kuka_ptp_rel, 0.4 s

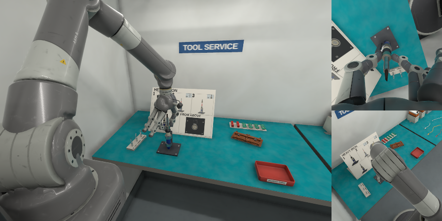R joints -21 41 -39 104 20 55 165, 595 -82 163, 0 0 -100, -82 57 0, 24, tips 0 -25 175, 30 124 157, 0 22 178, -30 121 160. Torso joints 826. Base. Camera -97 -284 590, 87 26 -43, 26 -96 -5

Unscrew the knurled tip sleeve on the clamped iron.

PTP_REL {A1 0.47, A2 -0.30, A3 0.60, A4 0.05, A5 -0.52, A6 -0.26, A7 -1.88}
GRIP(3.2)
SET_thumb({thumb_x 0.0, thumb_y 26.9, thumb_z -12.0})
SET_index({index_x 0.0, index_y -4.4, index_z 3.5})
SET_middle({middle_x 0.0, middle_y -40.2, middle_z -22.6})
SET_ring({ring_x 0.0, ring_y -6.6, ring_z 6.3})
